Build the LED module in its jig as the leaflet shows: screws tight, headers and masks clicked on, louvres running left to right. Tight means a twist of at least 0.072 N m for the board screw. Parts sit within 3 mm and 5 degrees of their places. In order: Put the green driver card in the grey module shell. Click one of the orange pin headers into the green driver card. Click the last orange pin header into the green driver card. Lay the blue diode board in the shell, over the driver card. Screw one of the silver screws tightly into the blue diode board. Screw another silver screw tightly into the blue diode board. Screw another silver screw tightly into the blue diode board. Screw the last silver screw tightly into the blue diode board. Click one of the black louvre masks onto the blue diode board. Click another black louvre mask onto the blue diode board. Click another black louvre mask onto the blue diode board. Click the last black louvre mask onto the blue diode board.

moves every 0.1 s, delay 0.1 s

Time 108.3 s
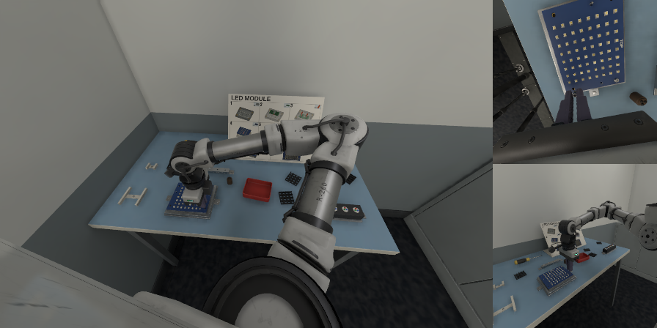C547 R462633322500600500508500600008e551557322

R500505500
R500502500
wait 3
R501501500
R501502499
R501503499
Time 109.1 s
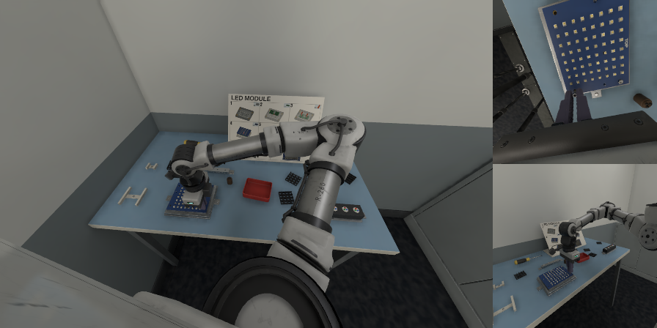C547 R462635322500600500508500600008e551557322

R500504500
R500505500
R500506500
R500506500
R500505501
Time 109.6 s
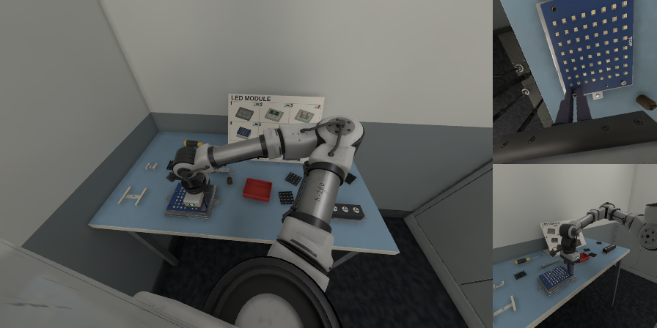C547 R462637322500600500508500600008e550559322

R500503499500500500504
R500500500
hold
hold
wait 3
R500500499500508505507
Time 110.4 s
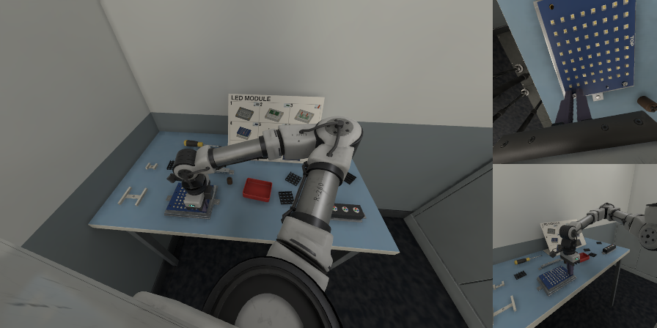C547 R462638322500600500508500600008e550559322

R501500499500519510500
R501500499499536509500
R501500500496550505500
R500500500494556503500
R500500500494557501500
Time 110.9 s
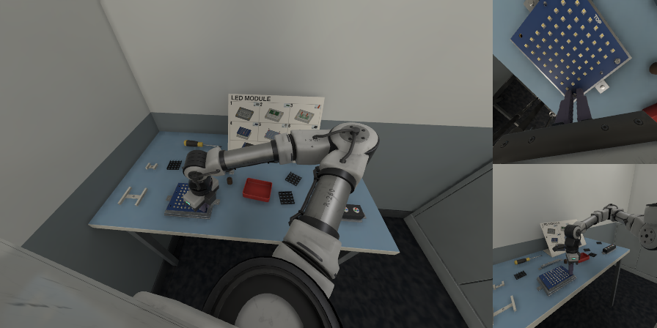C547 R463638322489599501570507571008e557560318

R500500499494557501500
R500500499494557501500
R500500499493557501500
R500500499493557501500
R500500499493557501500
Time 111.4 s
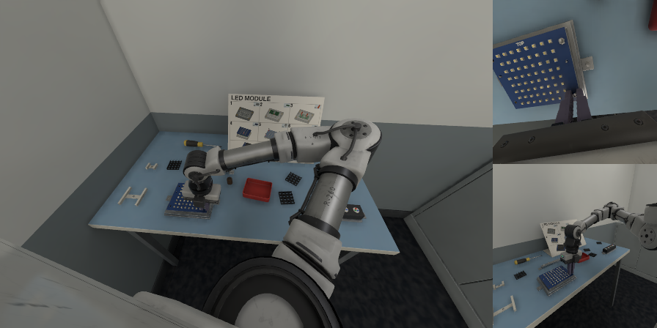C547 R463638322489599501595511472008e556557318

R500500500493557501500e499498500
R500500500493558501500
R500500500494554501510
R500500500497534500506
R500500500499512500500
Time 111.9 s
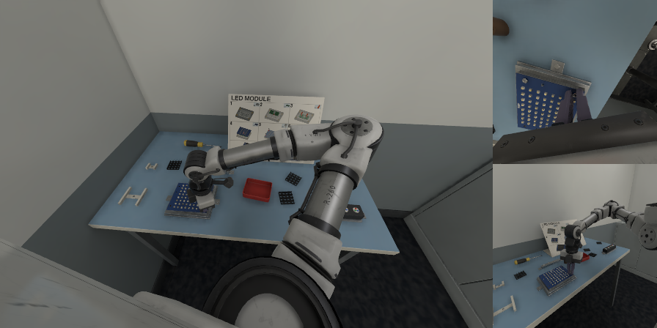C547 R463638322489599501534505406017e556555318

hold
R500500500500496500500
R500500500502476500500
R500501500505454499500
R500501500507443499500
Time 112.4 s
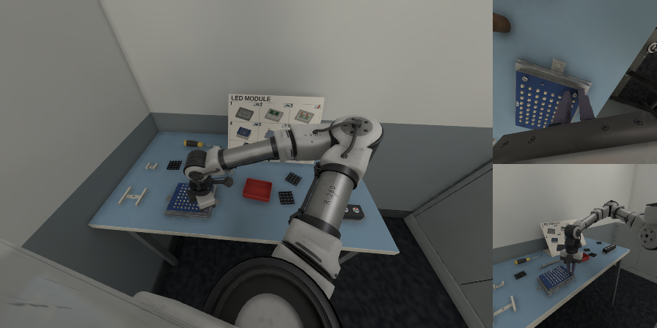C547 R463639322489599501563508423014e556556318

R500500499507441499500
R500500500506440499500
R500500500506440499500
R500500500507441499500
R500500500507441499500e501509501
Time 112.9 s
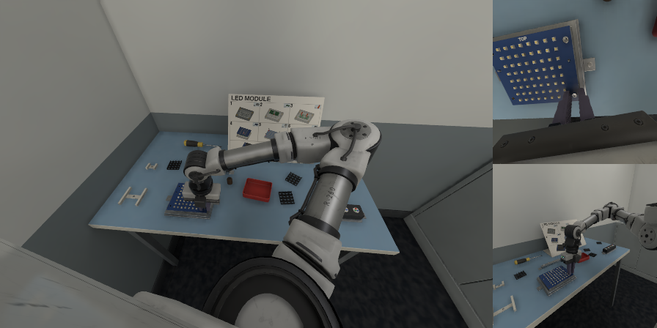C547 R463639322489599501597511522014e557559318

R500500500506441499500
R500500500506441499500
R500500500507441499500
R500500500507441499500
R500501500506441499500
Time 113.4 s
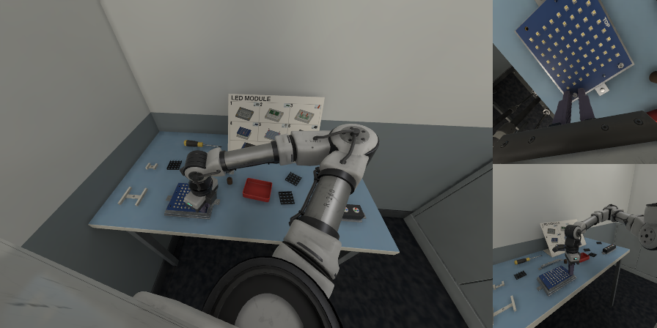C547 R463638322489599501524501597014e558562318

R500501500506441499500
R500500500506441499500
R500500500507441499500
R500500500507441500500
R500500500506440499500
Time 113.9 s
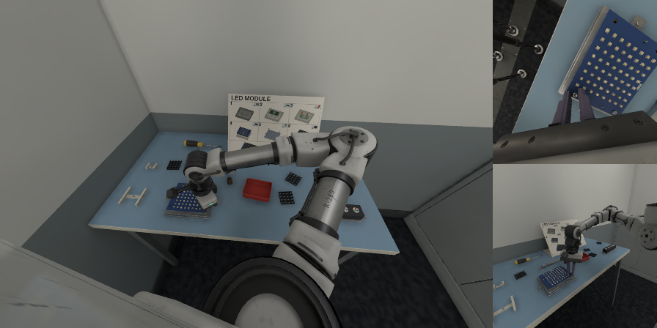C547 R463638322488599501425490565014e558563318

R500500500506440499500
R500500500506441499500
R500500500507441499500
R500500500507441499500
R500500500506441499500
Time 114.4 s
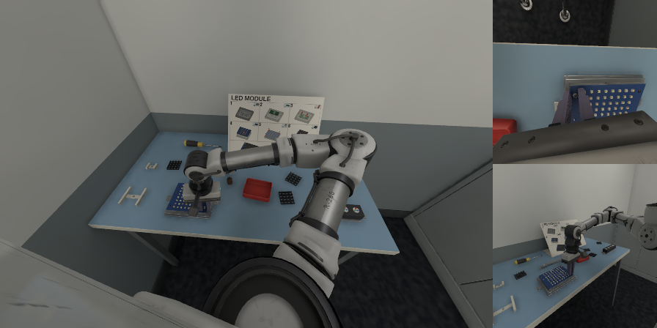C547 R463638322489599501409490461014e558565319

R500500500506441499497
R500500500507441499500
R500500500506445499500e500506501
R500500500504465499500
R500501500501487500497
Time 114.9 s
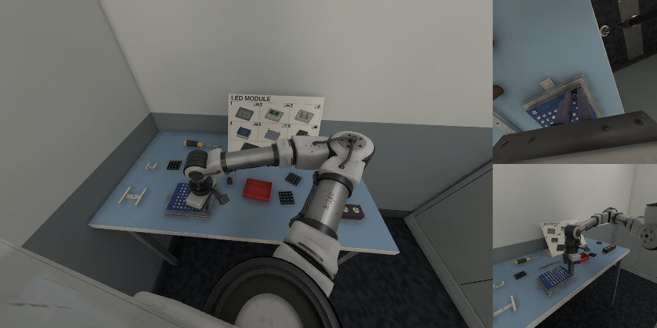C547 R462638322489599501479498402011e558567319

hold
hold
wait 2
R500500499497525500500
R500500499495549500500
R500500500494558501500
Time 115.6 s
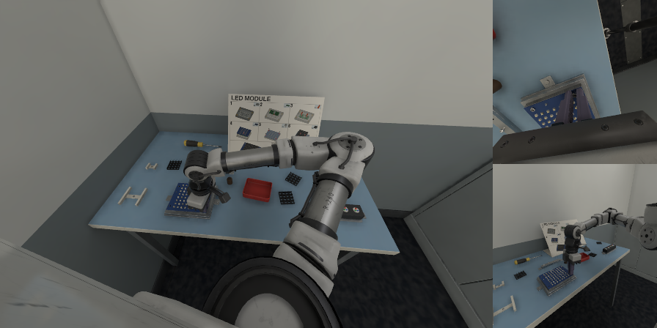C547 R463638322489599501457496410008e558566319

R500500500493559501500
R500500500493560501500
R500500500493560501500
R500500500494560501500
R500500500494560501500
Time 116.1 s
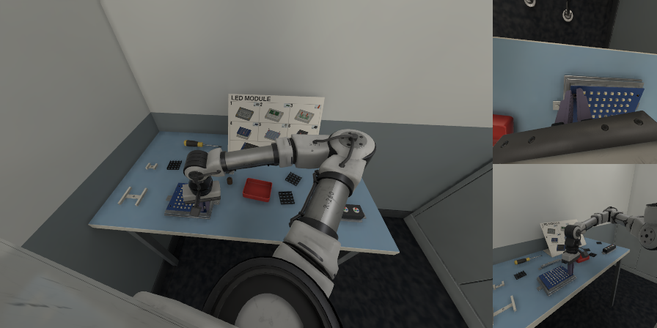C547 R462638322489599500401489498008e558564319

R500500500493559501500
R500500500493559501500
R500500500494559501500
R501500500494560501500
R501500500493560501500
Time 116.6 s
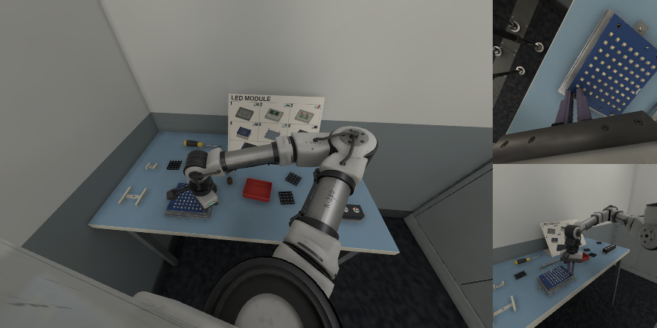C547 R462638322488599501454493588008e558562318

R501500500493559501500e499501500
R501500500493559501500
R501500500493560501500
R501500499493560500500
R501500499493559500500
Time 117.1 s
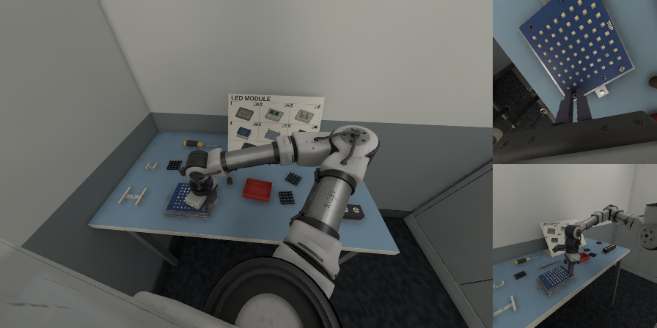C547 R462638322488599501559506581008e558561318

R500500499493559501500
R500500499493560501500
R500500499493560500500
R500500499493559500500
R500500499493559501500
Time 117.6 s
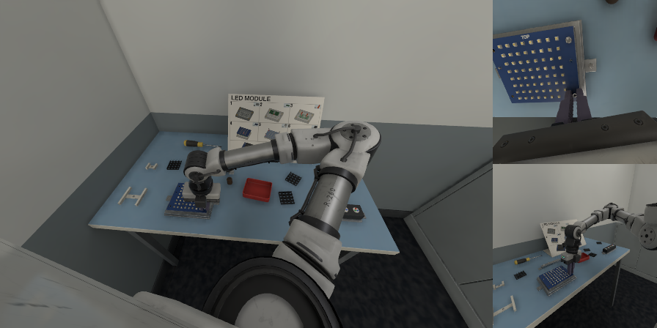C547 R463638322489599501598511483008e556558318

R500500500493559501500
R500500500493560501500
R500500500494556501506
R500500500496535500500
hold
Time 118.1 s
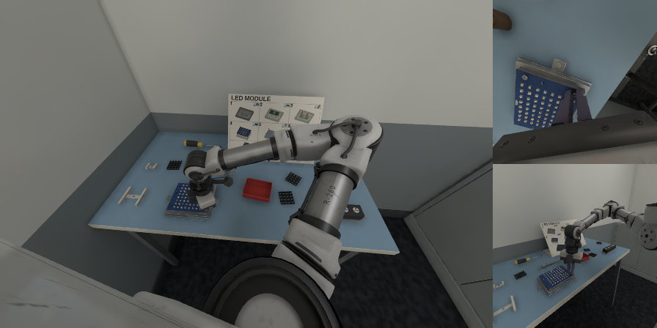C547 R463638322489599501534505406008e556555318

R500500500500502500500
R500500500501496500500
R500500500503475500500
R500500500505453499500
R500500500506443499500
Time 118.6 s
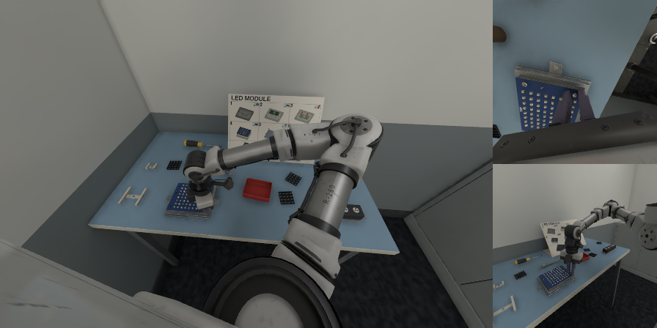C547 R463638322489599501552507415014e556556318

R500500500506441499500e503509501
R500500500507440499500
R500500500507440499500
R500500500507440499500
R500500500506440499500
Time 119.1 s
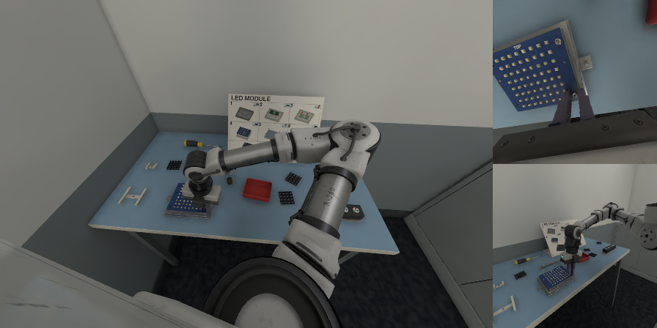C547 R463638322489599501599511509014e557559318

R500500500506440499500
R500500500507441499500
R500501500507441499500
R500501500506440499500
R500500500506440499500
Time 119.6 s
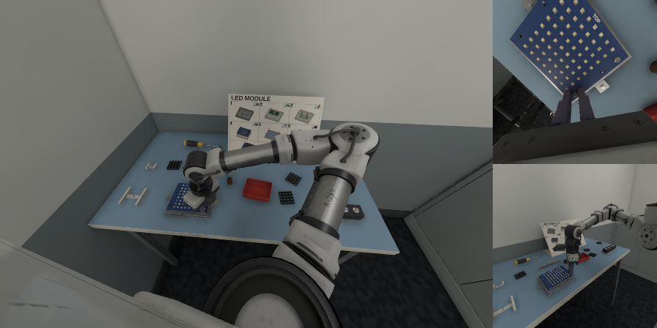C547 R463639322489599501535503594014e557561318

R500500500507441499500
R500500500507440499500
R500500500506440499500e501508501
R500500500506440499500
R500500500506441500500
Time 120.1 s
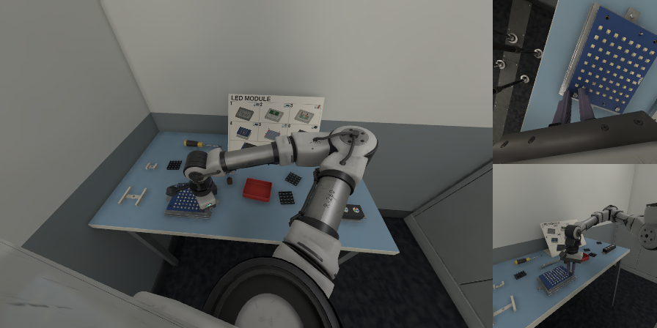C547 R462639322489599501432492573014e558564319

R500500500506441499500
R500500500507440499500
R500500500507440499500
R501501500507440499500
R500501500506440499500
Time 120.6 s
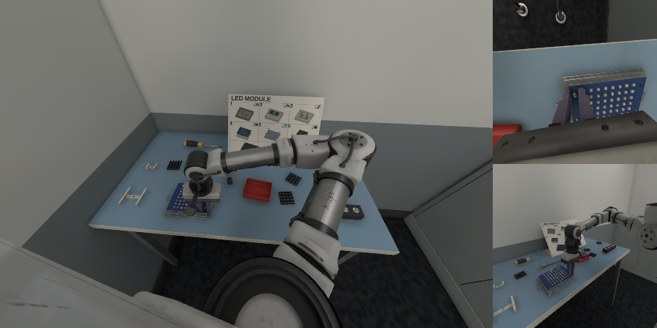C547 R463639322489599501405489470014e558566319

R500500499506441499497
R500500499506441499500
R500501500506444499500
R500500500504464499497
R500500500
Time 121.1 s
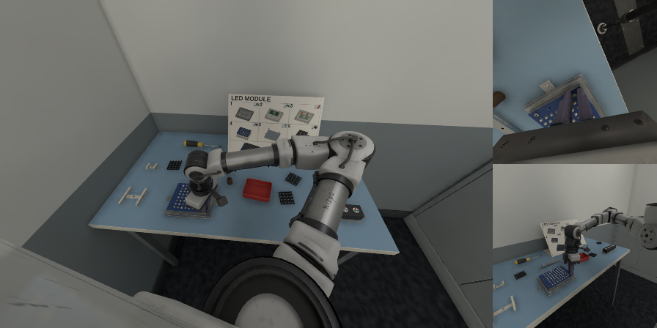C547 R463639322489599501478498402008e558566319

hold
hold
hold
hold
R500500500497525501500e502503499
R500500500495549501500
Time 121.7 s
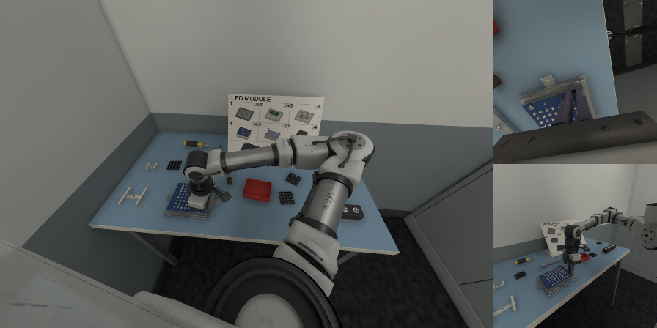C547 R463639322489599501469497405008e558566319

R500500500493559501500
R500500500493559501500
R500500500493560501500
R500500500494560501500
R500500500494560501500
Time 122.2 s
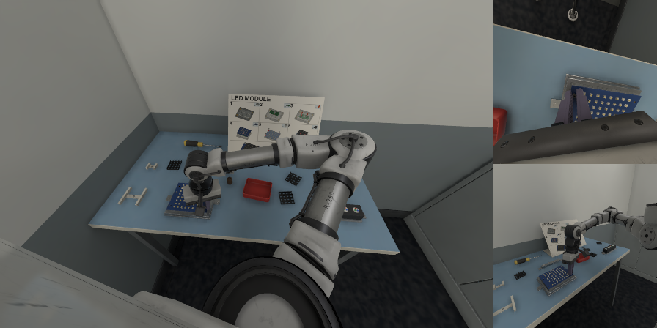C547 R463638322488599501402489485008e558565319

R500500500493560501500
R500500500493560501500
R500500500493559501500
R500500500493559501500
R501500500493560501500e501500499
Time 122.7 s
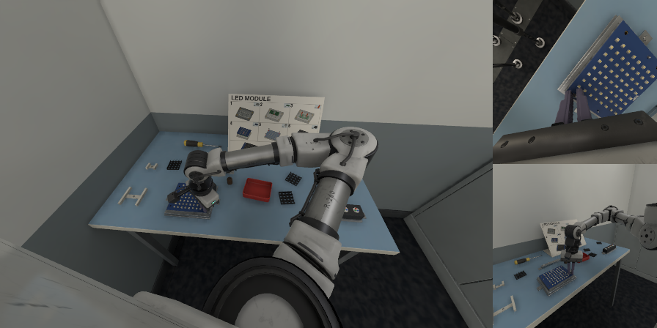C547 R462638322488599501443493582008e558563318

R501500500494560500500
R501500500493560500500
R501500499493559501500
R501500499494559501500
R501500499494560500500
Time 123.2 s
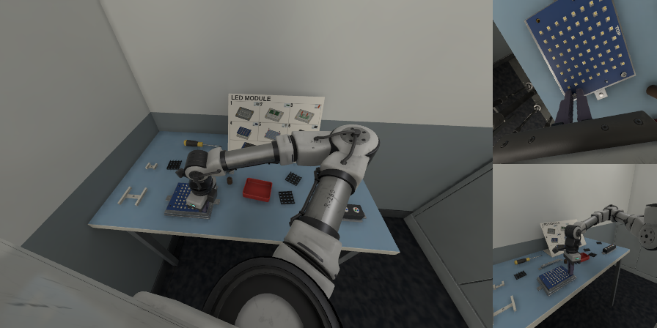C547 R462638322488599501548504587008e558561318

R500500499493560501500
R500500500493560501500
R500500500493559501500
R500500500493559501500
R500500500493560501500
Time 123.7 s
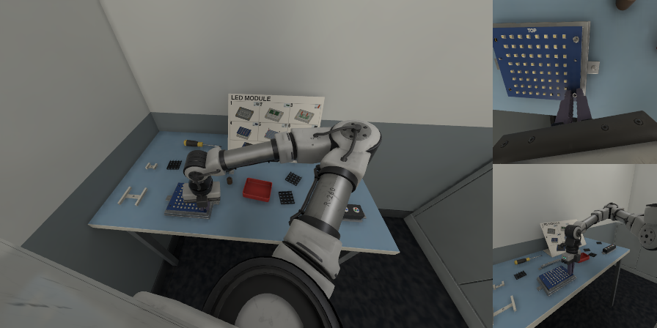C547 R463638322489599501599511495008e557558318

R500500500493560501500e497499501
R500500500493560501500
R500500500493560501500
R500500500494555500506
R500500500496535500500
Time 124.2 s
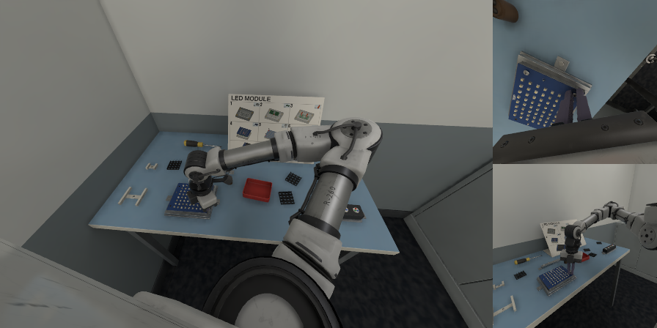C547 R463639322489599501541505409008e556556318

hold
R500500500500502500500
R500500500501496500500
R500500500503475500500
R500500500505453499500
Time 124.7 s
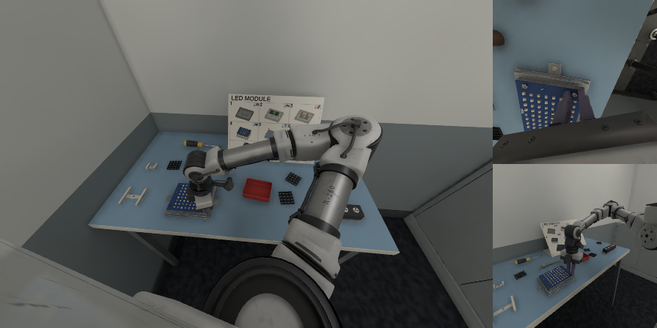C547 R463639322489599501544506410014e556556318

R500500500506443499500
R500500500506441499500
R500500500507440499500
R500500500507440499500
R500500500507440499500
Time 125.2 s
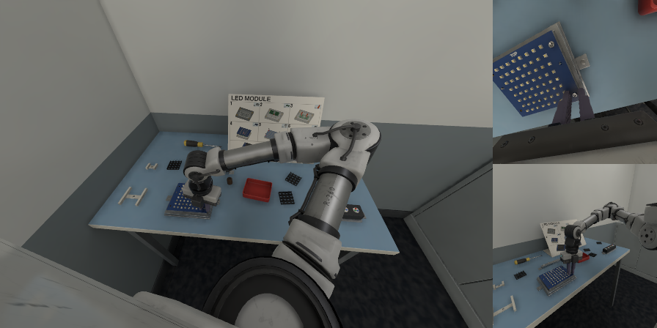C547 R463639322489599501599511498014e557559318

R500500500506440499500
R500500499506440499500
R500500500507441499500
R500501500507441499500e504507500
R500501500506440499500
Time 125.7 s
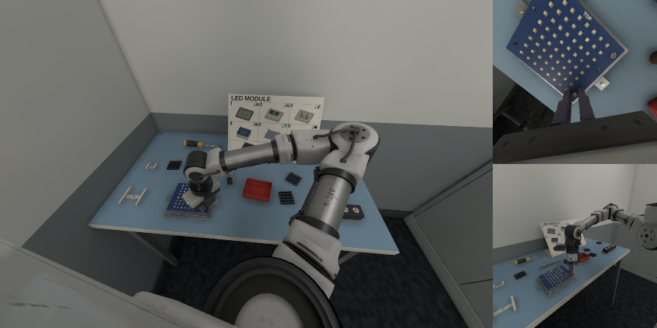C547 R463639322489599502546504589014e557561318

R500500500506440499500
R500500500507440499500
R500500500507440499500
R500500500506441499500
R500500500506441499500
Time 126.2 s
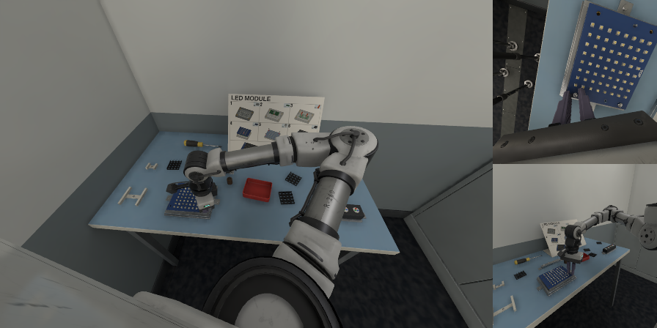C547 R463638322489599501441492580014e558563318

R500500500506440499500
R500500500507440499500
R500500500507440499500
R500501500506440499500
R500501500506441499500
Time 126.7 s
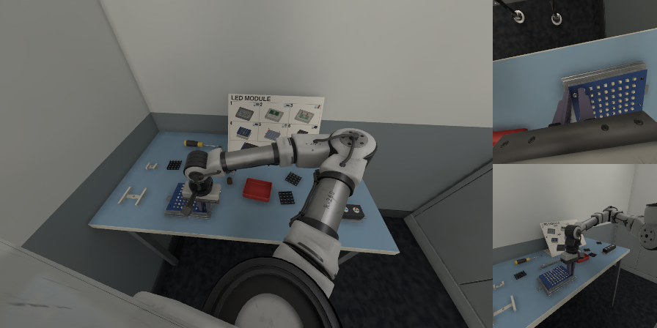C547 R463638322489599501402489481014e558565319

R500501499506441499500e500507501
R500501499506440499497
R500501499506440499500
R501501500506444499500
R500500500504465499500
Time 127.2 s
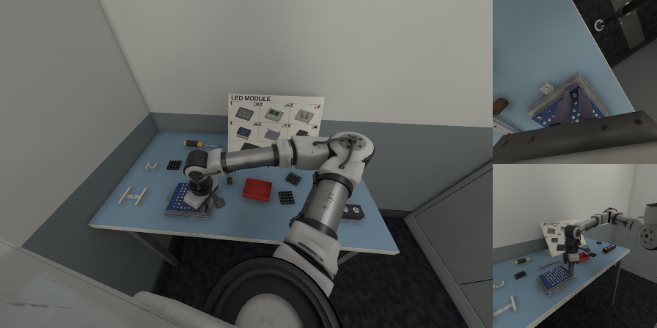C547 R463638322489599500472497404011e558567319

R500500500502487500497
hold
hold
hold
hold
R500500499497525500500
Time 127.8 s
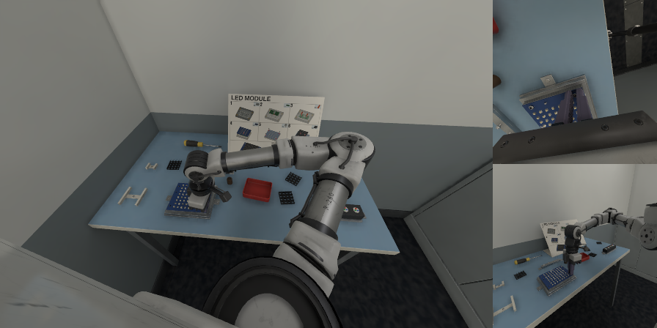C547 R463638322489599501483499401008e559567319

R500500499494550501500
R500500500493559501500
R500500500493560501500
R500500500493560501500
R500500500493560501500
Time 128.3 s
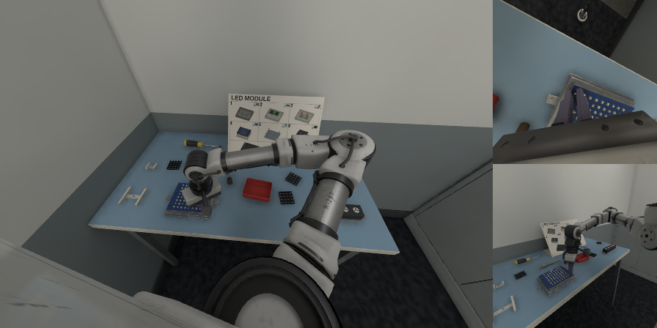C547 R463638322489599501407490464008e558565319

R500500500493560501500
R500500500494560501500
R500500500494559501500
R500500500493559501500
R500500500493560501500e500500500
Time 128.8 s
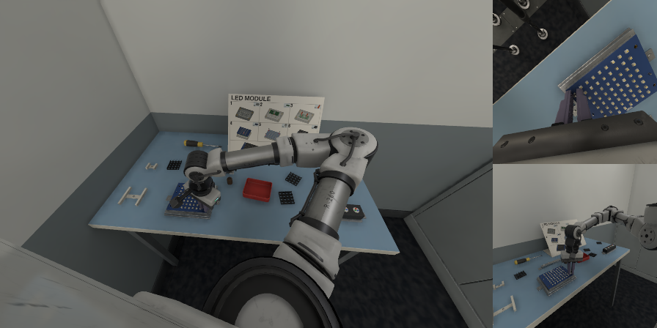C547 R462638322488599501427491567008e558563318

R500500500493560501500
R501500500493560501500
R501500500493560501500
R501500500493559500500
R501500500493559500500
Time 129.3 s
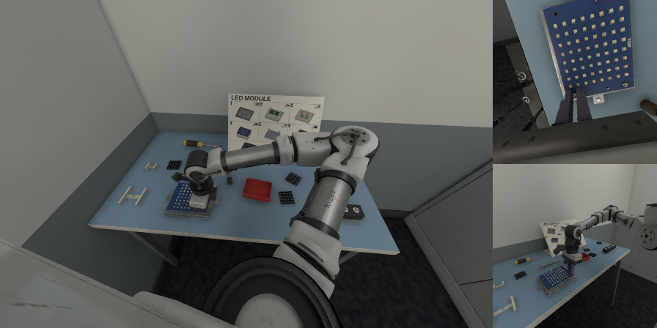C547 R462638322488599501528503596008e558562318

R500500499494560500500
R500500499494560501500
R500500500493560501500
R500500500493560501500
R500500500493559501500e499498500
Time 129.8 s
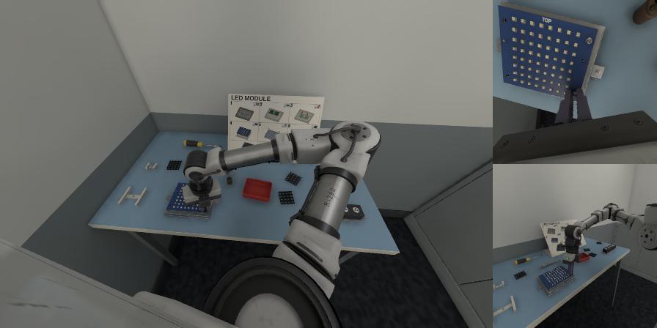C547 R463638322489599501598511516008e557559318

R500500500494559501500
R500500500493560501500
R500500500493560501500
R500500500493560501500
R500500500494555500506
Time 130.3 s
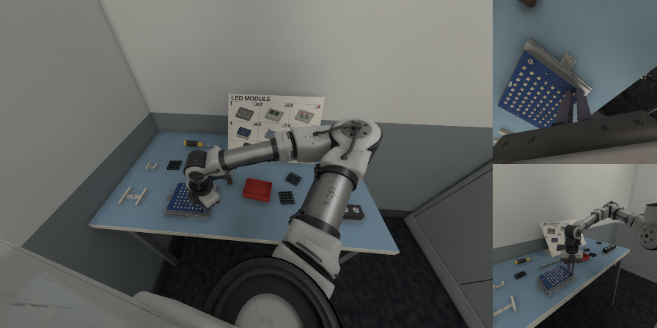C547 R462638322489599501558507419008e556556318

R501500500496535500500
hold
hold
hold
R500500500500500500500
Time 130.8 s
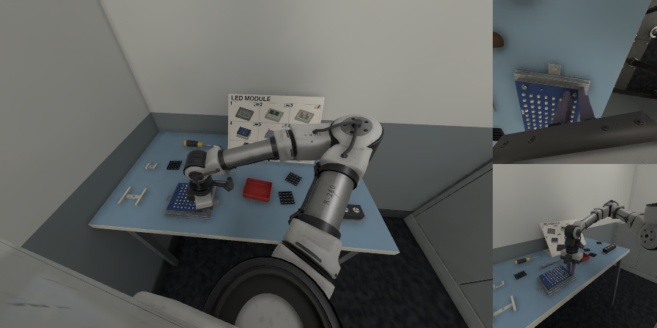C547 R463638322489599501530504405014e556555318

R499500500500496500500
R499500500503475499500
R500500500505453499500
R500500500506443499500
R500500500507441499500
